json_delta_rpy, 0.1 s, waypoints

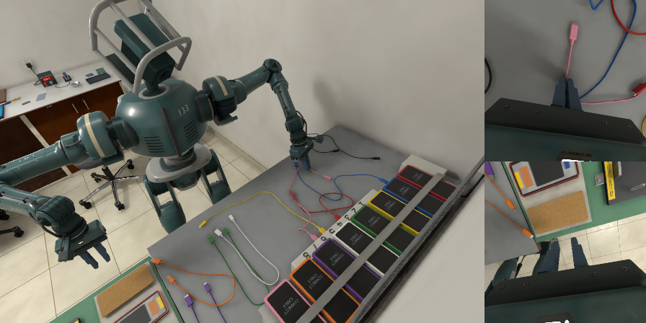R 332 -329 119, 17 4 -99, 14 -99 -1, 23. L 257 483 20, 31 15 -94, 40 -91 -1, 3. Base. Camera 852 -43 766, -70 27 -66, 44 89 -10

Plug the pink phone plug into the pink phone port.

{"right": {"position": {"x": -0.3, "y": 0.7, "z": 0.0}, "rotation": {"roll": -0.1, "pitch": -0.1, "yaw": -0.1}}, "left": {"position": {"x": -5.6, "y": -0.1, "z": -1.3}, "rotation": {"roll": -0.2, "pitch": 0.2, "yaw": 0.7}, "grip": 0.23}, "base": {"forward": 0.3, "left": 0.0, "turn_left": 0.0}}
